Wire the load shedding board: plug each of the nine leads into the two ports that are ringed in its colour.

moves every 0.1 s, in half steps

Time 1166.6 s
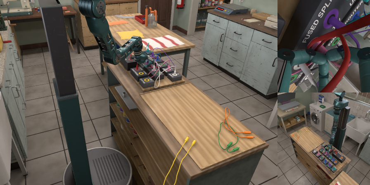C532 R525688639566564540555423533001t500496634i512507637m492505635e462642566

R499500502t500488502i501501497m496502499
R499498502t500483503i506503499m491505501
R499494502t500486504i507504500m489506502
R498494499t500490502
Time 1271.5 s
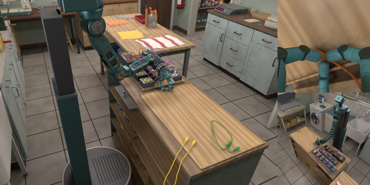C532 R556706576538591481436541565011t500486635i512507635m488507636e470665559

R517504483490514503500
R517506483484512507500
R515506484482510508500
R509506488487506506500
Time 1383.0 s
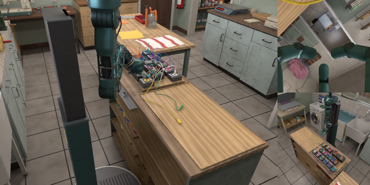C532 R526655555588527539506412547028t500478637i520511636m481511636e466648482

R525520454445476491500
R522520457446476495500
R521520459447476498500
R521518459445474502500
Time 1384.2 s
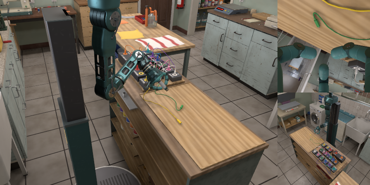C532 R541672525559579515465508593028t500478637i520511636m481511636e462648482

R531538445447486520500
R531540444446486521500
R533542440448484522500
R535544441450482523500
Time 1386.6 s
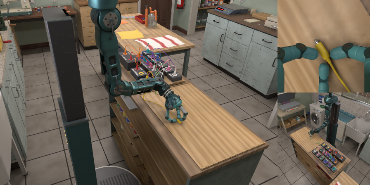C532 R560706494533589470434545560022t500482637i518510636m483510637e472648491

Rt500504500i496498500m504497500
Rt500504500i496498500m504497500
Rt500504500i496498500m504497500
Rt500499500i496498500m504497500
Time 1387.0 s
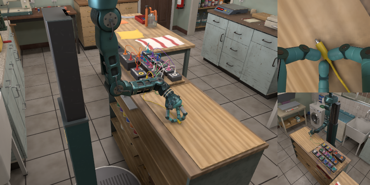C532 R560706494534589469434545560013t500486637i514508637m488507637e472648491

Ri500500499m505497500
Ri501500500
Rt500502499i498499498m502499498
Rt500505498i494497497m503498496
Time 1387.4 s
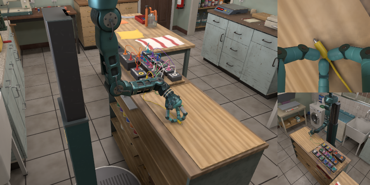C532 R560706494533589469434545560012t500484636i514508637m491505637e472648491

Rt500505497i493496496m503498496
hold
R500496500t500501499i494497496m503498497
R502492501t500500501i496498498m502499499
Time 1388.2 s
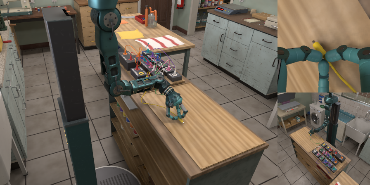C532 R560702494533589470434545560006t500488635i511506635m491505636e472648491

R500468500i497498499m503498499
R500466500t500501500
R500478500m503498498
Rt500501500
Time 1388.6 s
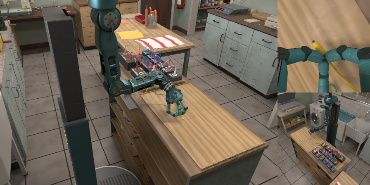C532 R560696494533589470434545560005t500489635i510506636m491505636e471648491

Rt500501500
R500500500
Ri496498498m504498498
hold
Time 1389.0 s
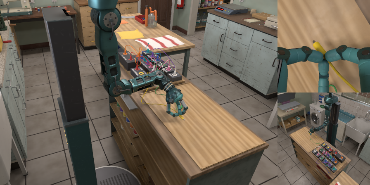C532 R560696494533589469434545560005t500490635i510506636m491505636e471648491

R499496502501502498500t500502500i495497497m505497497
R489472511508510490500t500505497i491495493m509495493
R480448524518516481500t500507495i488493490m512493490
R466434542531520476500t500506496i488493490m512493490
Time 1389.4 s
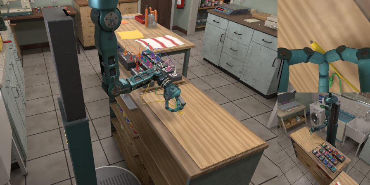C532 R557688498540588475444545570002t500493633i509505636m492505636e469648490

R453432557541522473500t500506497i486492489m514492489
R448438565549520474500t500507496i485491488m515491487
R448448570555518477500t500508495i483490486m517490485
R449454572555514481500i483490485
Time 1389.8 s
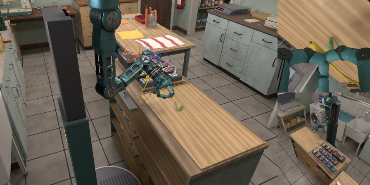C532 R546675513555584501463523590001t500494633i509505637m492505637e463648485

R449458574557512482500t500508495
R449462574558512485500m518490484
R449466572559514487500
R453470569558516489500
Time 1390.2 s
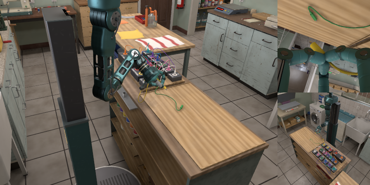C532 R535667530566570528473487595001t500494633i509505637m492505637e460648478

R457474565558516491500
R464480559559520493500
R468484554558522495500
R469486550555524496500
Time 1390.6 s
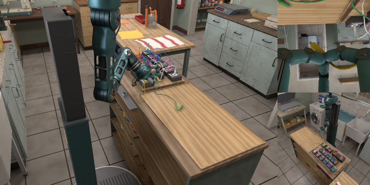C532 R528662542575550543486449585001t500494633i509505637m492505637e462647474

R471488546555526498500
R472490549556524501500
R470490553557522503500
R467490560557522508500
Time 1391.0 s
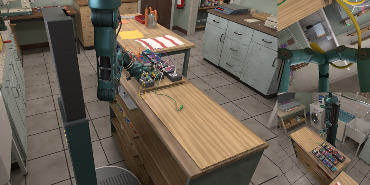C532 R521659554583532545500418557001t500494633i509505637m492505637e465647475

R464488568556520512500
R462490573554522515500
R462494578553526519500
R462498584547530523500
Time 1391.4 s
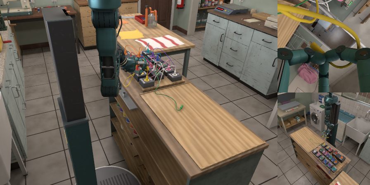C532 R513657570588525540518404519001t500494633i509505637m492505637e467648486

R465500587539534526500
R470504591532542528500
R475512595523546529500
R480522598509546532500
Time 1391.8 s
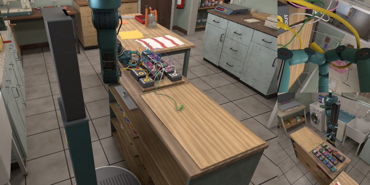C532 R506659590591537517539408489001t500494633i509505637m492505637e465645512

R487532596497540535500
R497546587484526539500
R505556573477508540500
R510558549480492535500
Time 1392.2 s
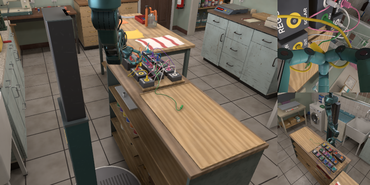C532 R506670608579561496561421492001t500494633i509505637m492505637e468630541

R510552528488482525500
R506532511495484513500
hold
hold
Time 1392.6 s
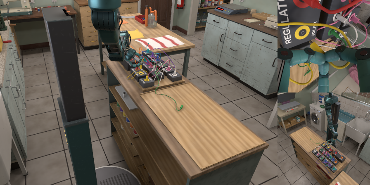C532 R507676610574567500567426501001t500494633i509505637m492505637e471627545

hold
R500500500
hold
hold
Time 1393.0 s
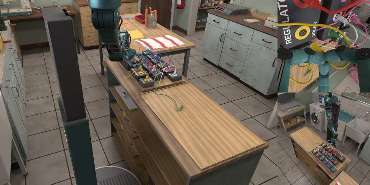C532 R507676610574567500567426501001t500494633i509505637m492505637e471627544

hold
hold
hold
hold
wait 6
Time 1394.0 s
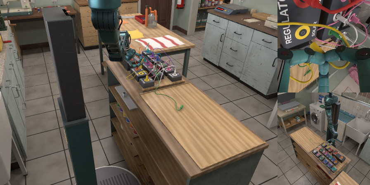C532 R506676610574567500567426501001t500494633i509505637m492505637e471627544

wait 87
Rt500508495
hold
hold
R491522505502500494500i483490484
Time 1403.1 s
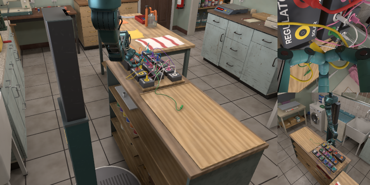C532 R506676610574567500567426501000t500494633i509505637m492505637e471627544

R485540511503500488500
R491532505t500508494
R503514499
R511510494500500500500
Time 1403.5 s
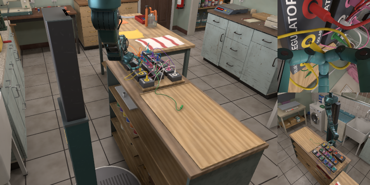C532 R505682611578563501563422500000t500494633i509505637m492505637e469627545

R511508494
R511508494
R509508495
R503508497
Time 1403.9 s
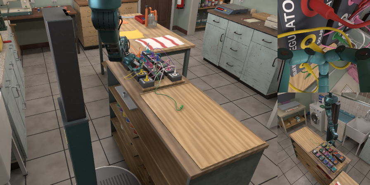C532 R507684610578563501563422500000t500494633i509505637m492505637e470628544

R498510499
R497514501
R497520501
R498524499
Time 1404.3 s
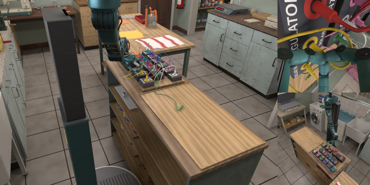C532 R507686610578563501563422499000t500495633i509505637m491505637e470627545

R500526500t500508495
R501524498m519489484
hold
hold
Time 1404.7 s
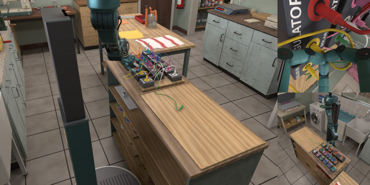C532 R507686610578562502562422499001t500495632i509505637m491505637e470626545

R503520499
R503510499
R503500499
R503498499
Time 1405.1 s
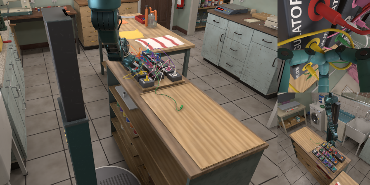C532 R507686610578563501563422500000t500495633i509505637m491505637e469627545

hold
R503500497
hold
R503500499
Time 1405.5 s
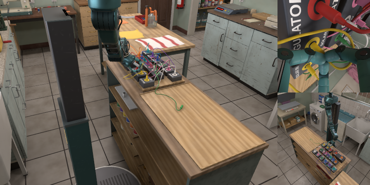C532 R507686610578563501563422500000t500495633i509505637m492505637e470627544

hold
hold
Rt500503497i488493489m513493488
R502498501t500493501i500500495m501500495
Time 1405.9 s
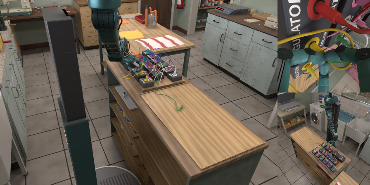C532 R507686610578563501563422500001t500494633i509505637m492505637e470627544

R502496501t500486504i508504499m492505499
R500494500t500486504i509505500m490506500
R497492501t500488504i509505502m490506502
R498492499i504503501m495503501
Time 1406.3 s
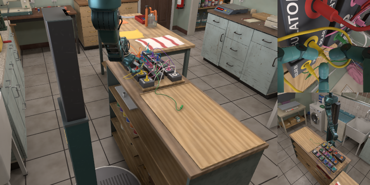C532 R507685610578563501563422500024t500479637i517510636m482510637e470627544

R497486501t500498500m499501500
R496482500t500501500
R487472499
R481458499t500501500
